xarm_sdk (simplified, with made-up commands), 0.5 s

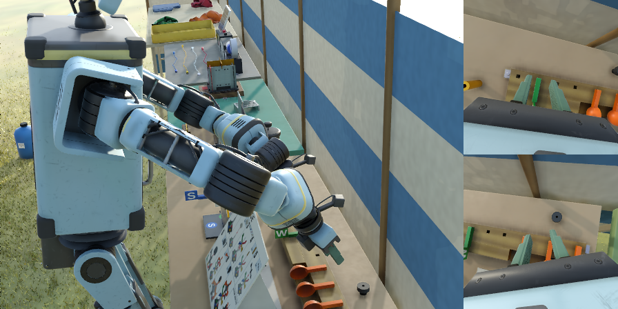R 478 -312 822, 49 9 -87, 20 -98 1, 36. L 504 -88 812, 41 -9 -91, -19 -98 2, 36. Base. Camera -48 -1420 1644, 23 88 -41, 95 -29 -7
right.set_servo_cartesian([477.6, -311.5, 821.6, 179.3, -30.0, 11.7])
right.set_gripper_position(279)
left.set_servo_cartesian([503.7, -87.6, 811.6, 179.0, -24.6, -10.3])
left.set_gripper_position(278)
base.move(0.0, 0.0, 0.0)

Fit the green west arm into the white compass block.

right.set_servo_cartesian([478.1, -309.1, 822.5, 179.1, -30.0, 11.8])
left.set_servo_cartesian([504.4, -84.9, 811.7, 178.9, -24.6, -10.2])
base.move(-1.4, -7.1, -0.2)
